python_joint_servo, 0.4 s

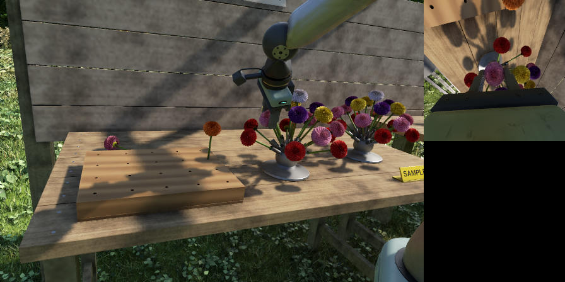R joints 0 3 -8 123 -44 45 -22, 451 -167 195, 19 -53 -82, 64 -57 52, 42. Torso joints 422. Base. Camera 205 537 349, 49 -82 -30, -84 -53 8
arm.servo_j([-0.008, 0.054, -0.144, 2.149, -0.767, 0.793, -0.385])
arm.gripper.move(0.042)
torso.move(0.422)
base.move(0.000, 0.000, 0.000)

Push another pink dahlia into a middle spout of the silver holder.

arm.servo_j([0.015, 0.076, -0.162, 2.163, -0.779, 0.744, -0.392])
arm.gripper.move(0.039)
